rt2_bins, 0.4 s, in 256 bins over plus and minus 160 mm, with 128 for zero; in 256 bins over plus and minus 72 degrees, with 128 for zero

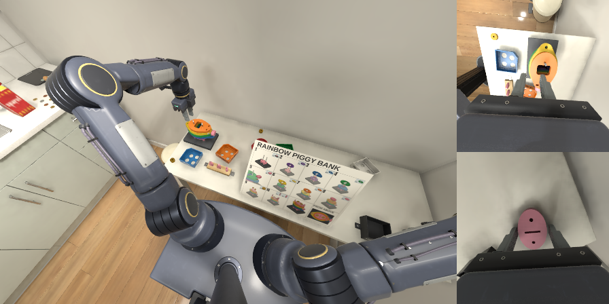R 350 -693 15, 0 0 -100, -50 -87 0, 65. L 469 400 220, 0 0 -100, 100 0 0, 29. Base. Camera 37 24 750, 49 20 -85, 37 -93 0

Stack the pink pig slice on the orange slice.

0 128 128 128 128 128 128 197 128 128 128 128 128 128 189 128 128 128
